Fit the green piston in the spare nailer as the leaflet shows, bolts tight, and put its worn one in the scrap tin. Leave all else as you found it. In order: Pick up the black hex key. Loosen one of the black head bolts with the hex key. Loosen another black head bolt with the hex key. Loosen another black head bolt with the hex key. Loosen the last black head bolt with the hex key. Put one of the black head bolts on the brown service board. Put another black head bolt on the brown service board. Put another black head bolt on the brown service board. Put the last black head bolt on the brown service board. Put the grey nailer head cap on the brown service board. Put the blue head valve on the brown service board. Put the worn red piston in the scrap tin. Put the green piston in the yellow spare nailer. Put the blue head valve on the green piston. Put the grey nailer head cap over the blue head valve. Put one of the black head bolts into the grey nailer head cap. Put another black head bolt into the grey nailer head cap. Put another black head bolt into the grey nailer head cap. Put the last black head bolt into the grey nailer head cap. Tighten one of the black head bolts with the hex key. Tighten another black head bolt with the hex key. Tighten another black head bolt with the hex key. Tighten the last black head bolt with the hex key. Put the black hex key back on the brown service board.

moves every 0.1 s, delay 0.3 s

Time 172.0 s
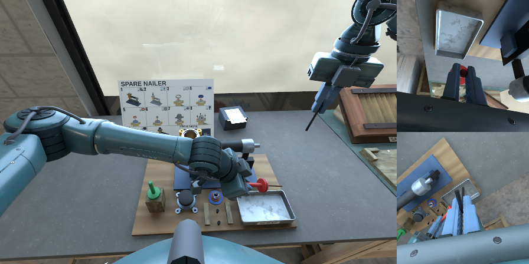C542 R575564340500600500594500465004e619524280 L536616312562577516484492598010e428561306 E497542

hold
hold
hold
hold
L499513499
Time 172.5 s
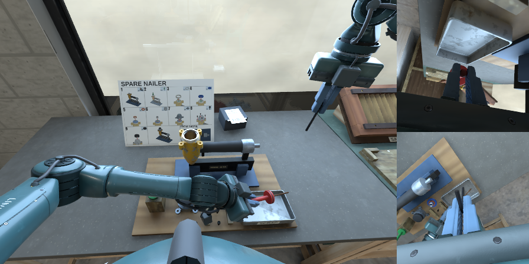C542 R575564340500600500594500465004e619524280 L542627309573566519475500597010e427579299 E497542

L499525499501501500500
L500528499e503512493
L500524499e503508495
L500518499e502507496
L500512499e501505497
L500506500e501503498
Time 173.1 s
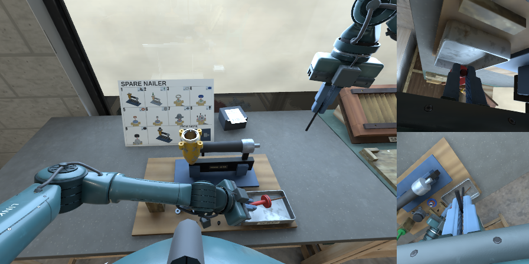C542 R575564340500600500594500465004e619524280 L542637309573566519476499597010e428583296 E497542

Le500501499
hold
hold
L499500500500500500518
hold
